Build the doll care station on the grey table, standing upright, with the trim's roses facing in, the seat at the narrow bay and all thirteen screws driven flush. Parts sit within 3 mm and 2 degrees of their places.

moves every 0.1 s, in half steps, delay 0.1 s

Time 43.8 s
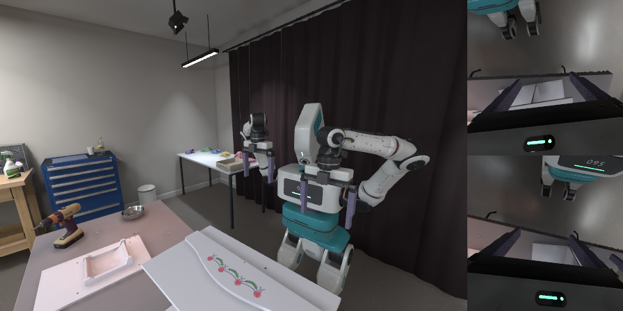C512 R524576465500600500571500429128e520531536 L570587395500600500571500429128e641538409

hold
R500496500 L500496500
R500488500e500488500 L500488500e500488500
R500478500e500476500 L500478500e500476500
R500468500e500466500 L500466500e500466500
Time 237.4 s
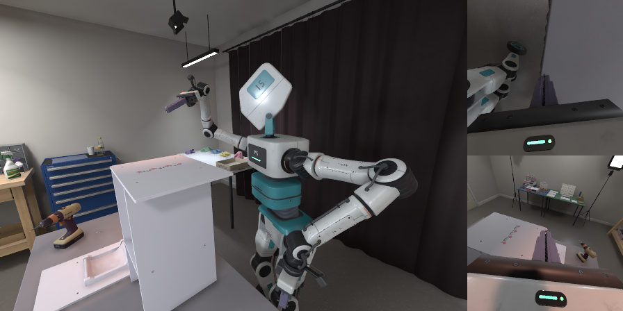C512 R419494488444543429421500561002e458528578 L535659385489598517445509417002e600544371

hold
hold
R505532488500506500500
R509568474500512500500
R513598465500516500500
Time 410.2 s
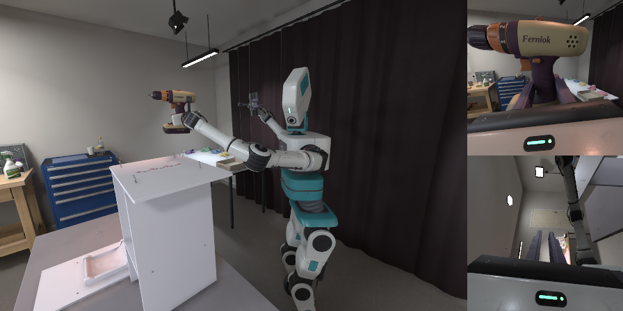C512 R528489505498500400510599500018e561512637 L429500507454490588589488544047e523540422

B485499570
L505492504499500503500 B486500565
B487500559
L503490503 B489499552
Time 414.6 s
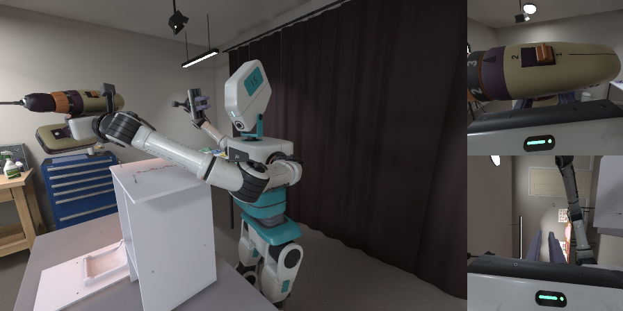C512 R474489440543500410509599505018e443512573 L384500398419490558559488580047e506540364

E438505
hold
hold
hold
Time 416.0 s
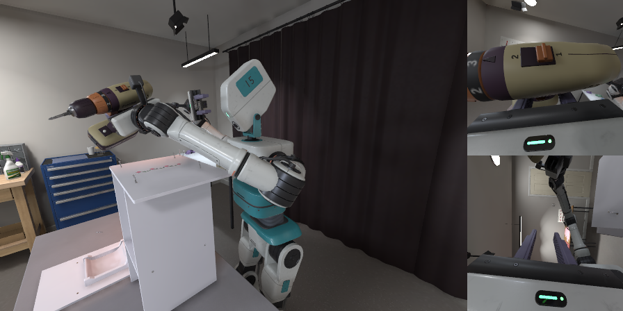C512 R474490441543500410509599504056e443513574 L412496407427492568563456563047e526539354

R499506506 L630478548528522460500e584488488
R499504506 L629480550530522457500e575492492
R499504506 L625482550529522454500e571492497
R499506506 L620484550528522451500e565498499
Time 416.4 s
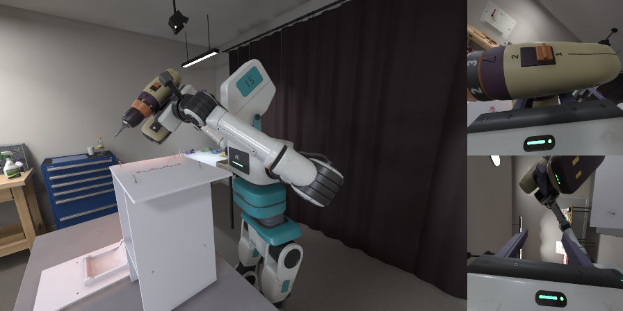C512 R473492442543500410509599504090e443515575 L440492418437494577553425538047e544537351

R499506506 L615484547527522449500e557498501
R497504505 L608486544526520446500e550500502
R497504505 L600488542525516445500e547502503
R498504504 L588490539523514449500e540502504
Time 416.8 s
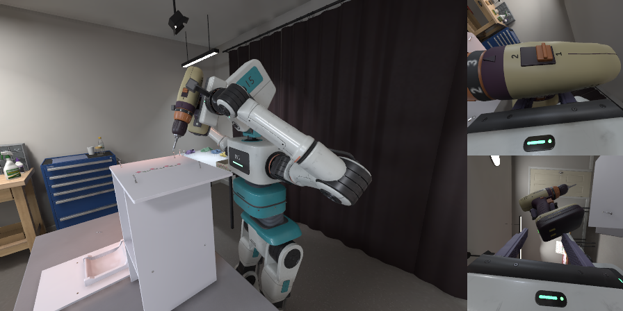C512 R472493443544500410509599504090e443516576 L466490429448498586523403511047e557537351

R491502500497504501500 L580490537521516452500e530502503
R495502502 L558492531518514458500e517500502
L532492516510506471500
R499500502 L515492505505504485500
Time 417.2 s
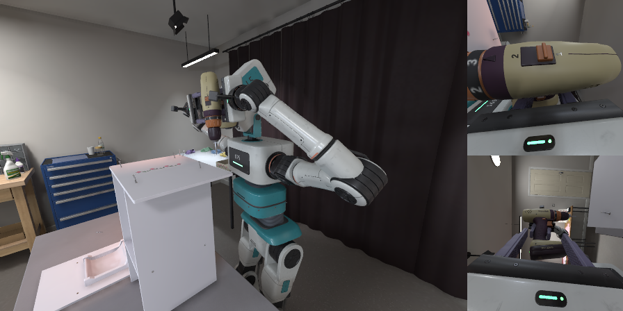C512 R472494444543500410509600504090e443517576 L483490436455500590489401495047e565538352

L504494500
hold
hold
hold
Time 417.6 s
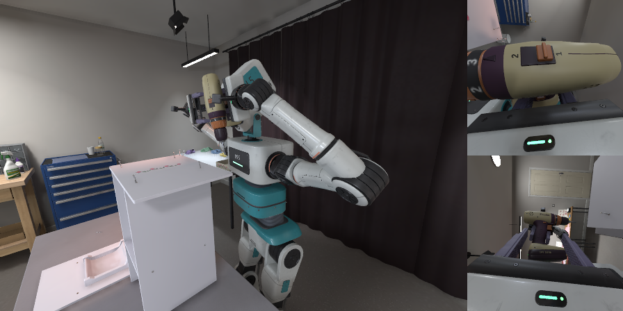C512 R471494444543500410509600504090e443517577 L485489437457500590482402492047e566538352

hold
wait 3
R499500502 L499500502
R497502501 L497500501
hold
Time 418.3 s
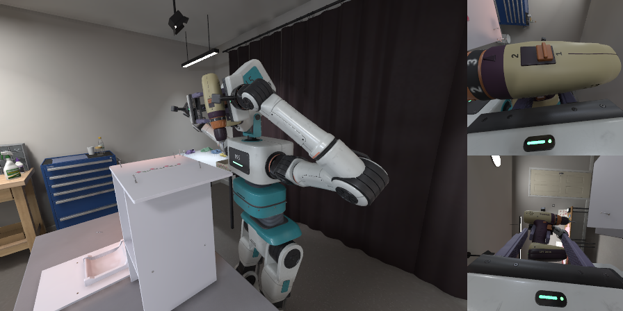C512 R471494444543500410509600504090e443517577 L484490437457500590483402492047e566538352

L500496500
R502498501
hold
R505500512500494500460
R514500536500480500460
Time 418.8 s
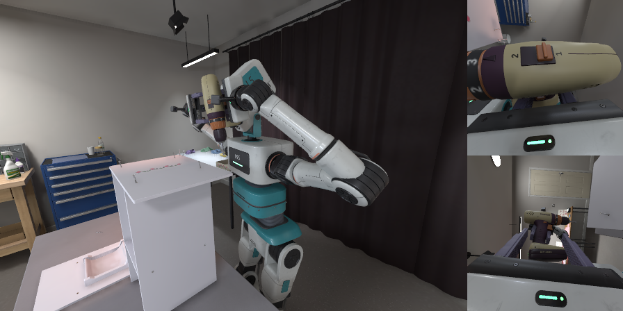C512 R471494444544500410509600504090e442518577 L484490437457500590482402492047e566538352

R521500553500470500460
R521500557500466500500
R516500544500474500460
R509500522500486500460
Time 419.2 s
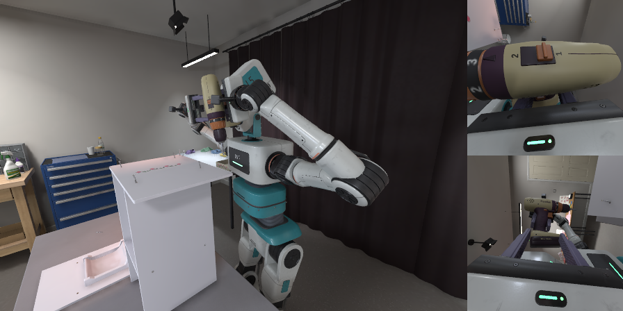C512 R474494453559500419508600506065e440522577 L484490437457500590482402492047e566538352

R504500506500496500460
R502500501500500500460
R502500501500500500460
R502500501500500500468
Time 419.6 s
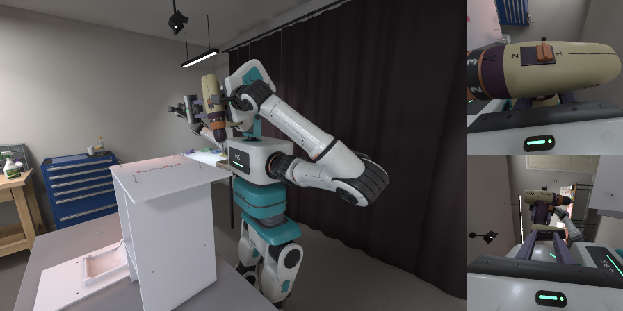C512 R475494456564500423508600506032e439523577 L484490437457500590483402492047e566538352

hold
hold
hold
hold
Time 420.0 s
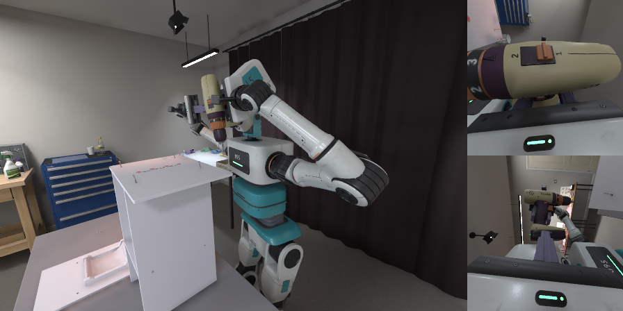C512 R476494456564500423508600506000e439523577 L484490437457500590482402492047e566538352

hold
R488498488 L486496493
R477500475 L469496485
R470502470 L460496481
R475500474 L466496483501500498500
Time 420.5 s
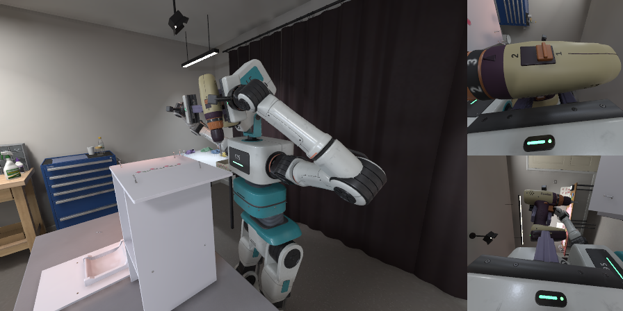C512 R472494452564500423508600506000e437522573 L480490435457500590482402492047e562537352

R494498481 L483496494
R510498485
R516498486
R516500486
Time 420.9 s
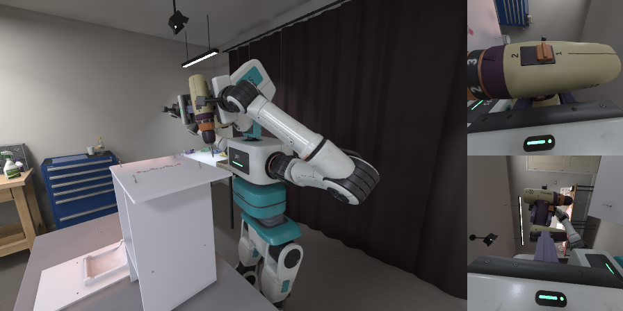C512 R471494448564500423508600506000e435521569 L476490433457500590482402491047e561537352

R514500485e501488489
R515500487
R519498494
R521496499
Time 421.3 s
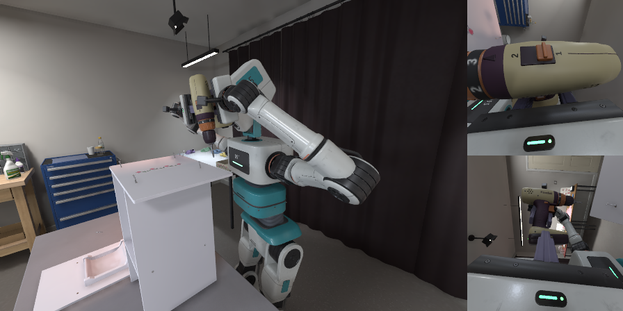C512 R474494444564500423508600506000e436519567 L476490433457500590482402491047e561537352

R521496503
R522496504
R524496505
R523496503
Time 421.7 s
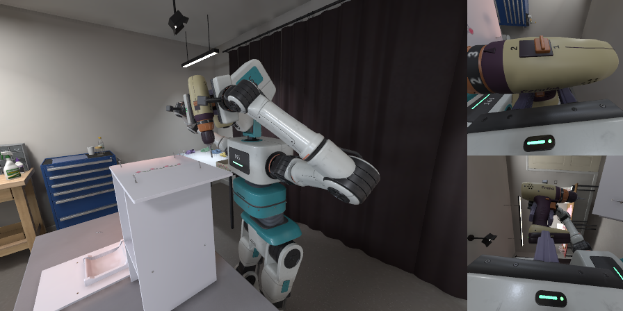C512 R479493445564500423508599506000e436518568 L476490433458500591482402492047e561537352

R521494502
R522496500
R523496498 L502494501497498501500
R526496497 L497496501
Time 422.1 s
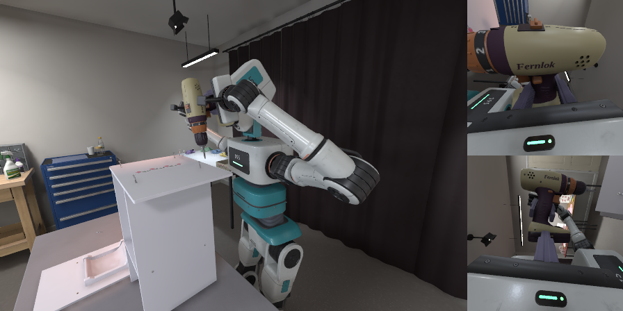C512 R482493445563500423508600506000e437517568 L477490433458500591482402491047e560537352

R527496495
R525496494
R521496493
R519496494
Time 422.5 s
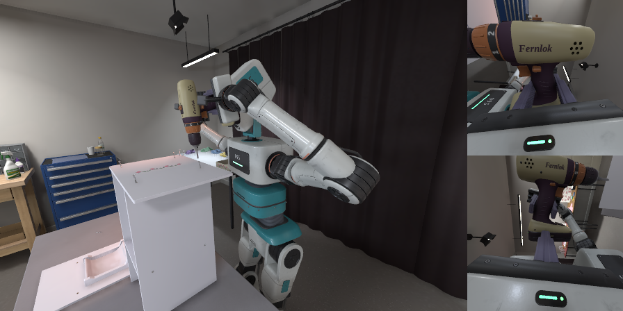C512 R488492443564500423508599506000e437515566 L476490433457500590482402492047e560536352

R511498501
R498498513
R485498526
R475500532
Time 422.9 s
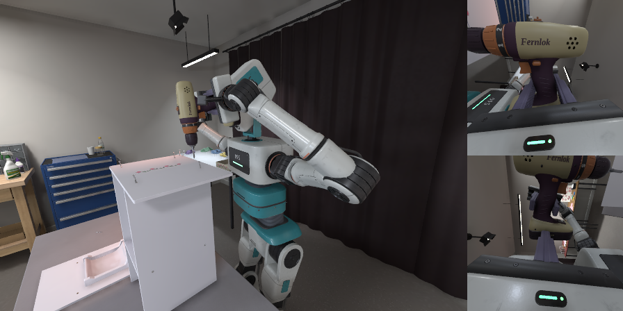C512 R489491444564500423508600506000e438516568 L476490433457501590482402492047e561536352

R473500533
R476500531
R487500518 L502494501501500503500
hold
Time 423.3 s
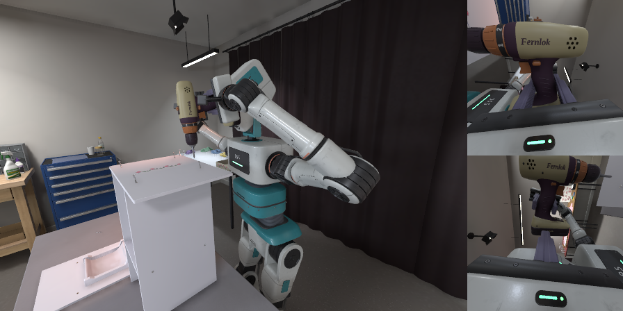C512 R484491450564500423508600506000e439519573 L476490433457501590482402492047e561536352

R502500501
hold
hold
R472504489500516500540e514494513 L516492512502504505500
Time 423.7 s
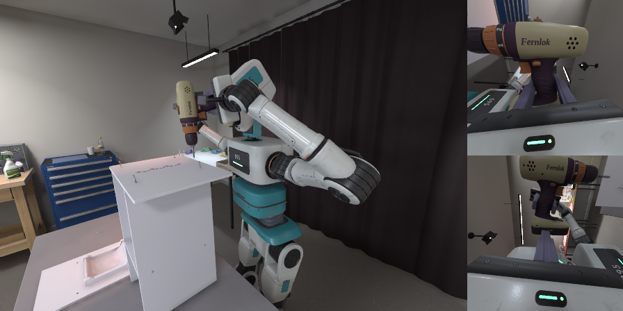C512 R483491451564500423508600506000e439519573 L476490433457500590482402492047e561537352

R445510475500530500540e520492523 L531490522506510510500
R445510475500532500540 L539488526506510510500
R452508479500528500540 L534490521505508509500
R473506487500518500540 L521492512
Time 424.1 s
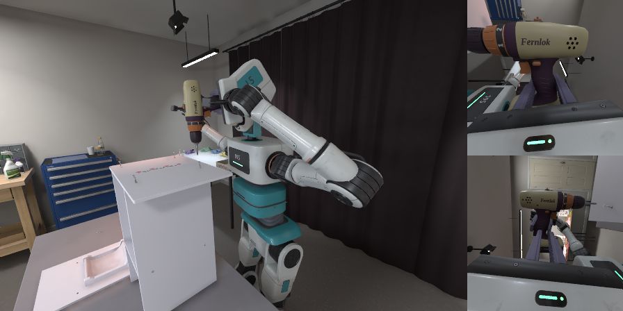C512 R473493446548500412509599505029e442518576 L482489437462494592487401488047e562538352

R491502496500506500540
R500500500500502500531 L500494500
L499496502
hold
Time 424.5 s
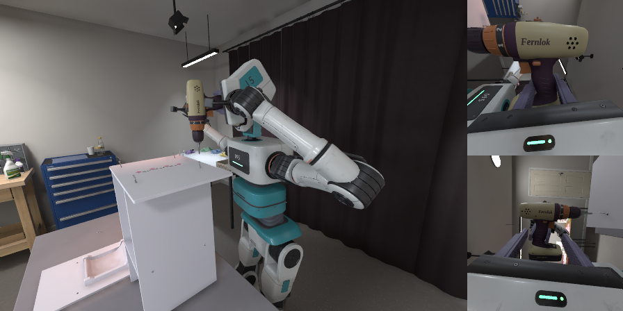C512 R471494445543500410509599504090e443518578 L484489438464493593488401488047e563539352

R501498503
hold
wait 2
R512504479 L502504501501500503500
R523510458 L504514502503500504500
